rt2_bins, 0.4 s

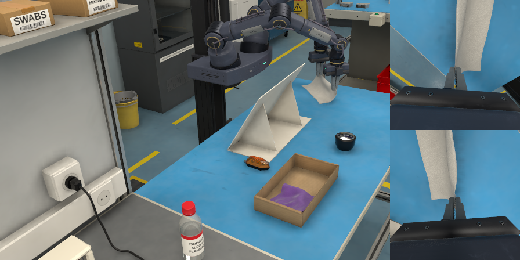R 577 38 71, 0 0 -100, 71 70 0, 2. L 436 183 71, 0 0 -100, -71 -70 0, 2. Base. Camera 1250 -1804 880, -58 67 -47, 78 62 -8

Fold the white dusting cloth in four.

0 137 137 112 128 128 128 254 137 137 111 128 128 128 254 128 128 128
